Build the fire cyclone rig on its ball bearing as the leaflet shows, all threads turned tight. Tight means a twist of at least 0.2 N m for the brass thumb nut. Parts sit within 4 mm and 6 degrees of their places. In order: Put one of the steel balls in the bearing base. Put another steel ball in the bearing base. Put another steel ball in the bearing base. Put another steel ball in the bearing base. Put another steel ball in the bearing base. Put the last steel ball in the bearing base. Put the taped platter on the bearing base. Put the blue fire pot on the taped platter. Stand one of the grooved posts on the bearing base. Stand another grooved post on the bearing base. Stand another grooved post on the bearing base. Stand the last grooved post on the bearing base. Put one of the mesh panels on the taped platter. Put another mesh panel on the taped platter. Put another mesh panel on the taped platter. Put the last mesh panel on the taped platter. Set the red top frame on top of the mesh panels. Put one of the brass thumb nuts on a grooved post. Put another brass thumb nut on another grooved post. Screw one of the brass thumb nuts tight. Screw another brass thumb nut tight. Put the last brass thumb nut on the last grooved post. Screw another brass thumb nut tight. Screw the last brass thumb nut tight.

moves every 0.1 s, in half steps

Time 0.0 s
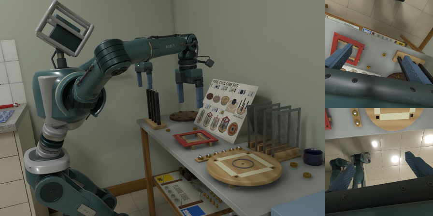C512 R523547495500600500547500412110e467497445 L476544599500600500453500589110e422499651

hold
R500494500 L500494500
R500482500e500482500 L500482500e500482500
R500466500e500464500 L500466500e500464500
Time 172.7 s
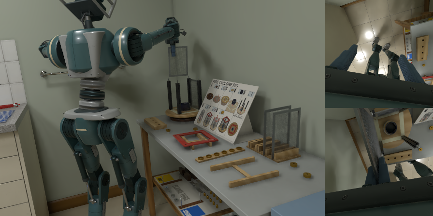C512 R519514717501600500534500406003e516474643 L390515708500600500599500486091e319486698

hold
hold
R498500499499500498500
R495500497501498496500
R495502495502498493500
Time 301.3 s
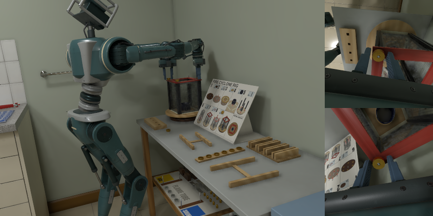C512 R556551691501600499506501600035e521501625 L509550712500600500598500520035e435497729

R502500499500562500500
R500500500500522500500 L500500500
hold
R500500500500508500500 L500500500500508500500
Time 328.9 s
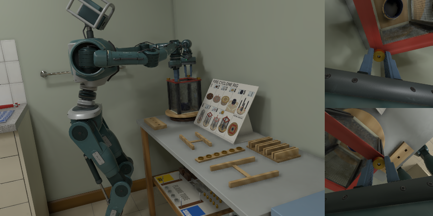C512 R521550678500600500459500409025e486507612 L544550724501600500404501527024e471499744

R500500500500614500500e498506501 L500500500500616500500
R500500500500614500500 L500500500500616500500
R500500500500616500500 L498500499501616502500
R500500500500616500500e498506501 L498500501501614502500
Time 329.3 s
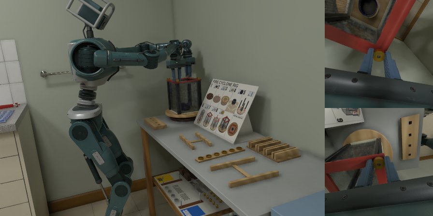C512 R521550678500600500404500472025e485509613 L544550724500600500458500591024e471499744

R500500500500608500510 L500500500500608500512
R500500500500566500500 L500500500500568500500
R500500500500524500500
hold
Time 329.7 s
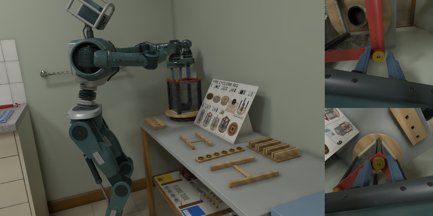C512 R521550678500600500401500512035e485510613 L544550724500600500498500600036e471499744

R500502500500492500500 L500500500500492500500
R500502500500452500500 L500500500500452500500
R500500500500408500500 L500500500500410500500
R500498500500390500500e503488497 L500500500500390500500
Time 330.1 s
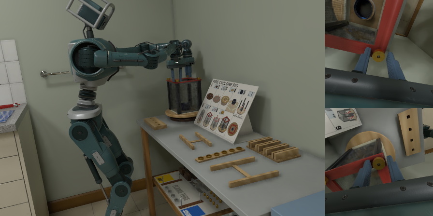C512 R521550678500600499406500467035e485509613 L544550724500600500454500589036e471499744

R500500500500386500500 L500500500500386500500
R500500500500386500500 L502500499500386500500
R500500500500384500500 L502500499500386500500
R500500500500384500500e502488493 L500500500500386500500
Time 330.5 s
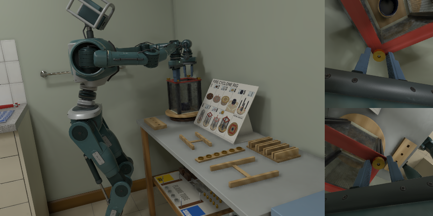C512 R521550678500600500464500407035e486508612 L544550724500600500403500523036e471499743

R500500500500386500500 L500500500500386500500
R500498500500386500500 L500500500500386500500
R500500500498384501500 L501500502500386500500
R500500500498384501500e499496502 L501500502499386498500e499494502
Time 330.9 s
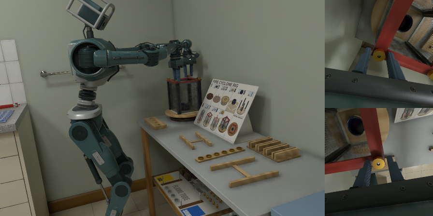C512 R521550678500600499548499412035e486506612 L544550724500600500419500442036e471499743

R500500500500386500500e502492499 L501500502499386498500
R500500500500386500500 L500500500500384500500
R500500500500384500500 L500500500500384500500
R500502500500384500500 L500502500500386500500
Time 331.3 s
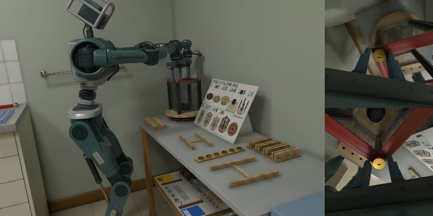C512 R521550678500600500598500480035e486505612 L544550724501600500492500400036e471498744

R500500500500386500500e502492499 L501500502500386500500
R500498500500386500500 L500500500500386500500
R500498500500384500500 L498500501500386500500
R500500500500384500500 L498500501500386500500
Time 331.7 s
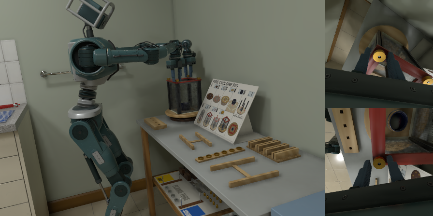C512 R521550678500600500579500561035e486504611 L544550724500600500570500428036e471498744

R500500500500386500500e502492501 L500500500500386500500
R500500500499386498500 L499500498500386500500
R502500499499384498500 L498500501500386500500
R500500500500384500500 L498498501500386500500
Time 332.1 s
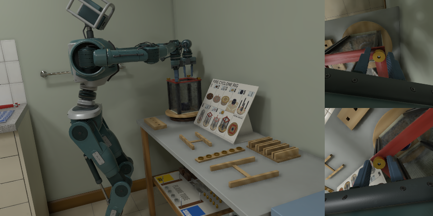C512 R521550678501600500505500600035e487503611 L544550724500600500600500506036e471499744

R498500501498386501500e499490498 L498500501500384500500
R500500500498386501500 L499500498500386500500
R500500500500394500500 L499500498500394500500
R500500500501434502500 L500500500500434500500
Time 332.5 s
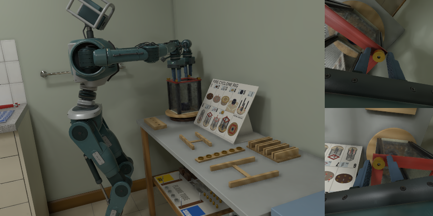C512 R521550678500600500432501574035e487502611 L543550724500600500566500575036e470499744

R500500500500476500500 L500502500500476500500
hold
L500500500
hold
L502498499
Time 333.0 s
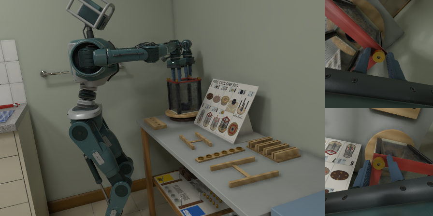C512 R521550678501600499429501570035e487502611 L543550724500600500562500578036e471499744

R502500501500500500465 L504496499500500500465
hold
R500500500
hold
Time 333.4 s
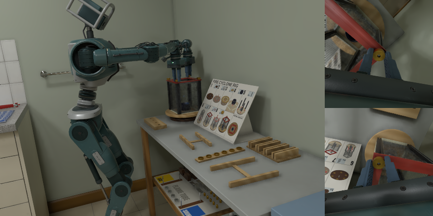C512 R521550678501600499429501570025e487502611 L544549724500600500562500578025e471499743

hold
hold
R500500500500508500500 L500500500500508500500
R500500500500548500500 L500500500500548500500
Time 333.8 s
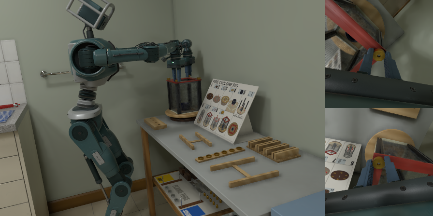C512 R521550678501600500431501572025e487502611 L544549724500600500564500577024e471499743

R500500500500592500500 L500500500499592498500
R500500500500612500500e499498498 L500500500499612498500
R500500500502616499500 L500500500500616500500e500494500
R500500500502614499500 L500500500500614500500
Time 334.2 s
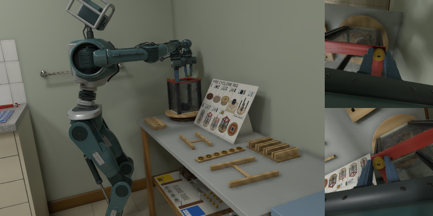C512 R521550678501600500500500600025e487502611 L544549724500600500599500511024e471499744

R500500500500614500500 L500500500500614500500
R500500500500614500500 L500500500500614500500
R500500500500614500500 L500500500500616500500
R500500500500616500500 L500500500500616500500
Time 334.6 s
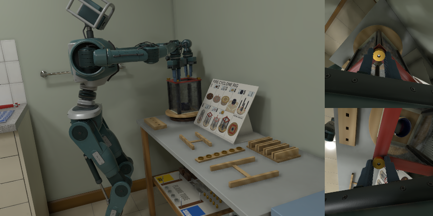C512 R521550678500600499576500566025e486503611 L544549724500600499573499432024e471499744

R500500500502616499500 L500500500500614500500
R500500500502614499500e501502496 L500500500500614500500
R500500500500614500500 L500500500500614500500
R502500499500616500500 L500500500500616500500
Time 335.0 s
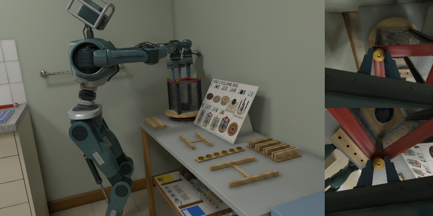C512 R521550678500600499599500485025e486504612 L544549724500600500496500400024e471499743

R500500500500616500500 L500500500500616500500
R500500500500614500500 L500500500500614500500
R500500500500614500500e498504501 L500500500500616500500
R500500500500616500500 L500500500500616500500
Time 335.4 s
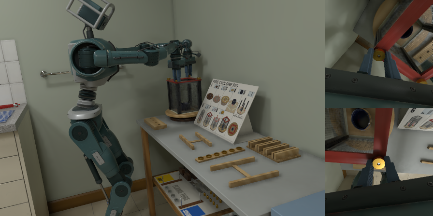C512 R521550678500600499553499415025e486506612 L544549724500600500421500439024e471499743

R500500500500616500500 L500500500500614500500
R500500500499614498500e499502498 L500500500500616500500
R500500500500614500500 L500500500500616500500
R500500500500616500500 L500500500500616500500
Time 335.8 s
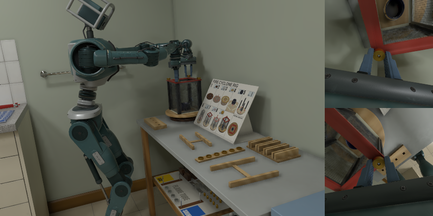C512 R521550678500600499470499405025e486506612 L544549724500600500402500520024e471499743

R500500500500616500500 L500500500500614500500
R500500500500614500500 L500500500500614500500
R500500500500616500500 L500500500500616500500
R500500500500616500500e500502500 L500500500500614500500
